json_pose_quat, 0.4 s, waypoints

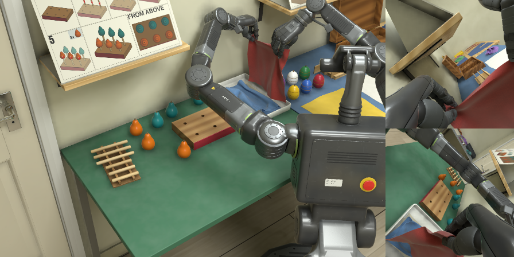R 531 169 256, 22 19 -96, -63 78 1, 0, tips 16 42 125, 21 53 126, 4 49 127, -12 47 121, -28 48 110. L 681 266 244, 27 -39 -88, -56 69 -47, 0, tips 15 -40 123, 22 -53 126, 4 -51 125, -13 -47 122, -27 -49 109. Base. Camera -990 395 1083, 78 6 -62, 7 -100 0
{"right": {"position": [0.531, 0.169, 0.256], "rotation": [0.137, -0.331, 0.932, 0.053], "gripper": 0.000, "thumb": [0.016, 0.042, 0.125], "index": [0.021, 0.053, 0.126], "middle": [0.004, 0.049, 0.127], "ring": [-0.012, 0.047, 0.121], "little": [-0.028, 0.048, 0.110]}, "left": {"position": [0.681, 0.266, 0.244], "rotation": [0.064, -0.321, 0.916, -0.233], "gripper": 0.000, "thumb": [0.015, -0.040, 0.123], "index": [0.022, -0.053, 0.126], "middle": [0.004, -0.051, 0.125], "ring": [-0.013, -0.047, 0.122], "little": [-0.027, -0.049, 0.109]}, "base": [0.000, 0.000, 0.000]}

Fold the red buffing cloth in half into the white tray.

{"right": {"position": [0.531, 0.167, 0.255], "rotation": [0.138, -0.331, 0.932, 0.053], "gripper": 0.001, "thumb": [0.018, 0.064, 0.116], "index": [0.020, 0.039, 0.121], "middle": [0.005, 0.042, 0.123], "little": [-0.028, 0.049, 0.110]}, "left": {"position": [0.683, 0.264, 0.245], "rotation": [0.062, -0.321, 0.913, -0.244], "thumb": [0.017, -0.057, 0.116], "index": [0.020, -0.040, 0.121], "middle": [0.004, -0.046, 0.122], "ring": [-0.013, -0.048, 0.122]}}
